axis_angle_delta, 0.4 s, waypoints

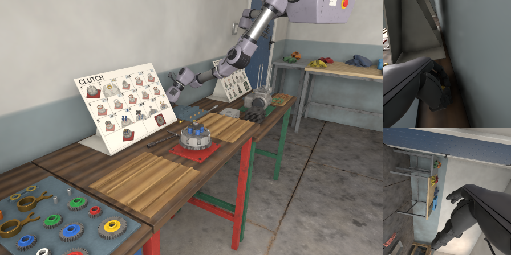R 643 -365 338, -59 -67 -45, 68 -71 16, 96, tips 15 -12 123, 26 105 124, 5 106 125, -16 106 122, -40 102 103. L 422 624 0, 43 18 -89, 56 -82 10, 0, tips 15 -36 108, 21 -51 110, 5 -44 67, -12 -41 60, -27 -39 54. Base. Camera -841 1226 492, 77 -49 -40, -53 -85 2

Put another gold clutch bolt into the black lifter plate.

right position: 0.0 0.0 0.0; rotation: 0.60 0.67 0.44 0.9; thumb: 0.0 0.0 0.0; index: 0.0 0.0 0.0
left position: -0.4 -0.2 0.0; rotation: -0.71 0.71 -0.05 0.4; thumb: 0.0 0.1 0.0; index: 0.0 -0.1 0.0; middle: 0.0 0.0 0.0; ring: 0.0 0.0 0.0; little: 0.0 0.0 -0.1
base: 0.0 0.0 0.0
